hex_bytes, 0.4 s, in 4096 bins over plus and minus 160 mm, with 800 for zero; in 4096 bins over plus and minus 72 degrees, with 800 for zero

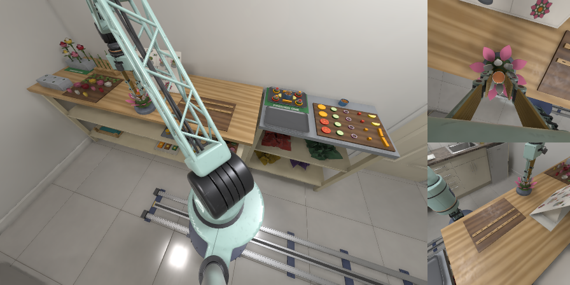R -526 595 864, 0 100 0, 99 0 -13, 36. Base. Camera 745, 0 81 58, 100 0 0

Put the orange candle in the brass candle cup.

7FD800835800800800D92800800800
